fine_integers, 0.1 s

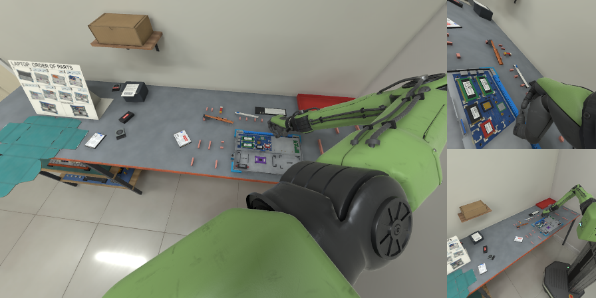R 378 -505 62, 3 -1 -100, 99 -15 3, 5, tips 18 31 107, 18 60 108, 6 43 71, -10 41 63. Base. Camera 106 -36 694, 44 -27 -86, -53 -85 0
37800,-50473,6150,23631,20347,231,537,1765,3133,10651,1802,6022,10804,619,4318,7121,-972,4063,6277,0,0,0

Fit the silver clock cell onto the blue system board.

37948,-50181,6104,23472,20479,244,349,1689,3222,10529,1831,5806,10703,611,4320,7113,-972,4065,6268,0,0,0
